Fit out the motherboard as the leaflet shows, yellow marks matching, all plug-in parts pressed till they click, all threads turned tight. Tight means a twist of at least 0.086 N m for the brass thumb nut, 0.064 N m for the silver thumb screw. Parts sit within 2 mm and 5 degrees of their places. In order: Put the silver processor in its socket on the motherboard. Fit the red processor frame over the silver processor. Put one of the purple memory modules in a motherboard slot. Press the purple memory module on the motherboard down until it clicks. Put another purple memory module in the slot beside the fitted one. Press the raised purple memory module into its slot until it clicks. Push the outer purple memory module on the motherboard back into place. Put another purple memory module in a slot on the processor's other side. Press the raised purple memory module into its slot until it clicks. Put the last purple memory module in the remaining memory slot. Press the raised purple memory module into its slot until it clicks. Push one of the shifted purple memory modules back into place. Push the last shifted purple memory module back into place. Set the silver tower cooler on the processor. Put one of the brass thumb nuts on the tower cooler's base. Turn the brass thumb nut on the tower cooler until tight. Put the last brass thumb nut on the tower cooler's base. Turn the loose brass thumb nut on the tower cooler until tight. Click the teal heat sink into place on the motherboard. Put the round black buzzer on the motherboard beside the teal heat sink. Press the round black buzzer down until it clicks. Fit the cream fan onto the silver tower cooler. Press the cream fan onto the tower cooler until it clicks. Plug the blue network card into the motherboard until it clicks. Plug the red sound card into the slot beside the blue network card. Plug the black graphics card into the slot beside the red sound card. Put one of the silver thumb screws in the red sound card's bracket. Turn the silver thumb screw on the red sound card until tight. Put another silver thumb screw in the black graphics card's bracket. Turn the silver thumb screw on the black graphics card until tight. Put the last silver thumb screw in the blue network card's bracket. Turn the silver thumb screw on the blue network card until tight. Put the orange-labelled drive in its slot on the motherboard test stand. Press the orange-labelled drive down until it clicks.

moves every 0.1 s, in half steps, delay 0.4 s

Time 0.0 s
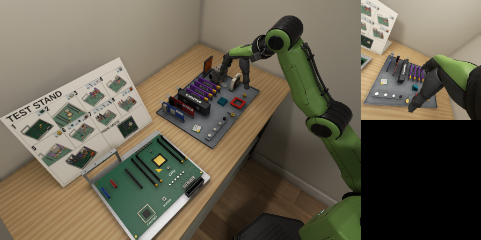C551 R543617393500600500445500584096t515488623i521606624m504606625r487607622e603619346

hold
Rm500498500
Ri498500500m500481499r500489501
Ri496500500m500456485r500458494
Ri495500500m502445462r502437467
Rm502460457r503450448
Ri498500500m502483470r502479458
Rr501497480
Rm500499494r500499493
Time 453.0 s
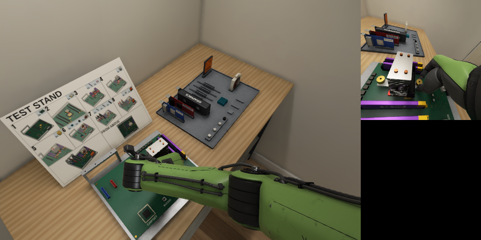C551 R486670335489596527590498543004t511534625i516560625m506545570r490541563e531597284

Rt492500500i507501500
Rt488504500i512497500
Rt488507500i512494500
Rt494508500i506493500
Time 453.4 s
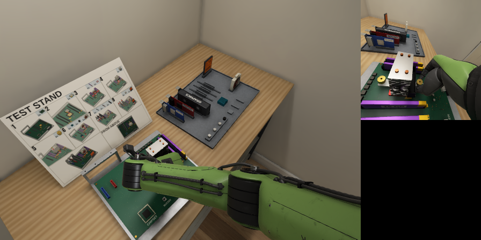C551 R486670335489596527590498543010t515530625i515565625m506545570r490541563e531597284

Rt502509500i499491499
Rt509512499i494488497
Rt511512498i494487496
Rt511507499i496492497
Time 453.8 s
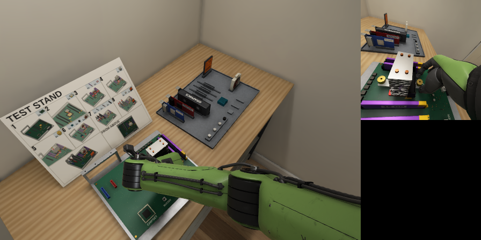C551 R486670335489596527590498543004t502534625i529562626m506545570r490541563e531597284

Ri496492497
Rt511507499i495492497
Rt512508497i495491496
Rt512509497i495491496
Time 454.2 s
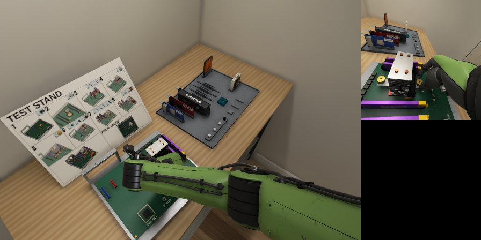C551 R486670335489596527590498543000t504540625i526557625m506545570r490541563e531597284

Rt512510496i496490496
Rt511512496i496490496
Rt511513496
hold
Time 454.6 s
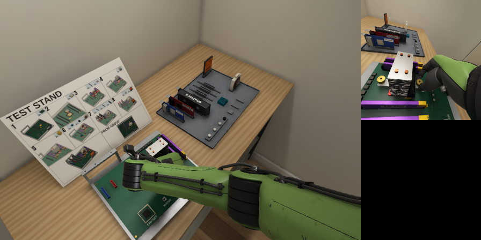C551 R486670335489596527590498543000t506537625i523559626m506545570r490541563e531597284

Rt505499499i499503500
Rt503496499i499506500
Rt501496499i500506500
Rt495498500i505503500
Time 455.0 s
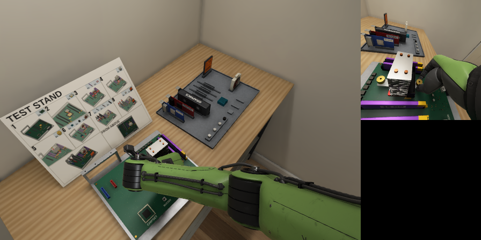C551 R486670335489596527590498543004t512533625i516560625m506545570r490541563e531597284

Rt489502500i510499500
Rt487506500i512494500
Rt491508500i508493500
Rt499509500i502492499
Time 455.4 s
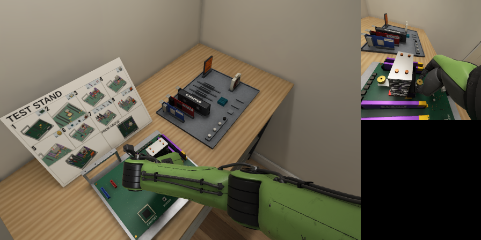C551 R486670335489596527590498543010t515530624i516566625m506545570r490541563e531597284

Rt507511500i496489498
Rt511512499i494487497
Rt511507500i495492498
Rt511506499
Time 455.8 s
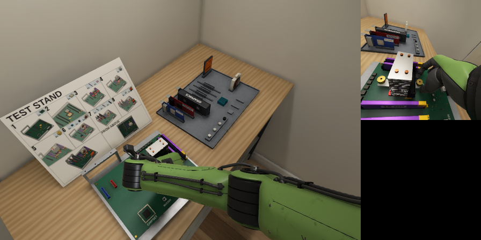C551 R486670335489596527590498543004t502534625i528561625m506545570r490541563e531597284

Ri496492496
Rt512508498i496491496
Rt512509497i495491496
Rt512510496i495491496
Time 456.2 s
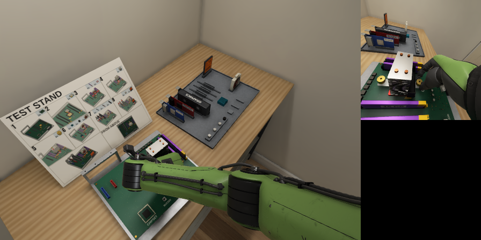C551 R486670335489596527590498543000t504539625i525557626m506545570r490541563e531597284

Rt512511496i496490496
Ri497489496
hold
Rt505500499i498502500
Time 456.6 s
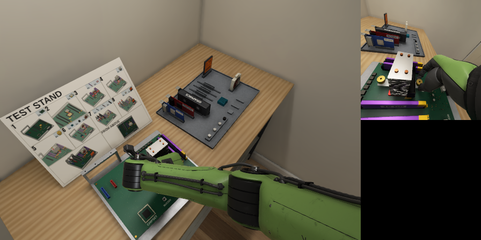C551 R486670335489596527590498543001t507536625i521559626m506545570r490541563e531597284

Rt504497499i499505500
Rt503496499i499506500
Rt498498500i503504500
Rt491500500i508500500
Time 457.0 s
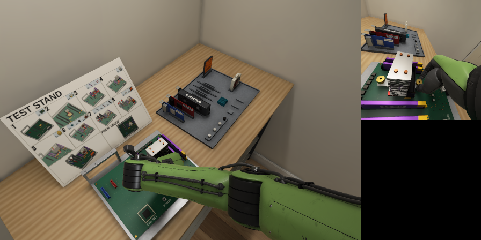C551 R486670335489596527590498543004t513533625i516560625m506545570r490541563e531597284

Rt487504500i512496500
Rt489507500i511494500
Rt496508500i505493500
Rt504510500i498491499
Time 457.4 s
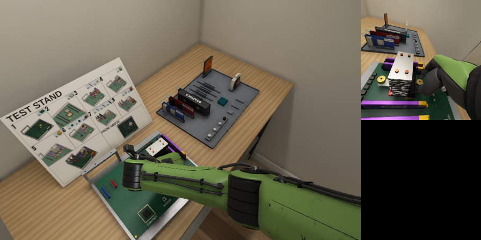C551 R486670335489596527590498543011t514530624i517566625m506545570r490541563e531597284

Rt510512499i494487497
Rt511508500i494490497
Rt511507499
Ri496492497
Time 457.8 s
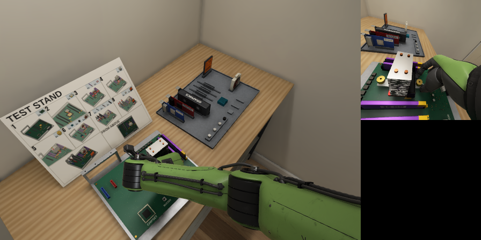C551 R486670335489596527590498543001t502537625i529560626m506545570r490541563e531597284

Rt511508498i496492496
Rt511509497i495491496
Rt512509497
Rt512511496i496490496
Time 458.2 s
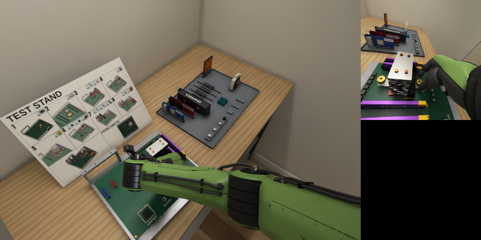C551 R486670335489596527590498543000t505538625i525558626m506545570r490541563e531597284

Ri497489496
Rt510513496
Rt506500500i498502500
Rt504498499i498504500
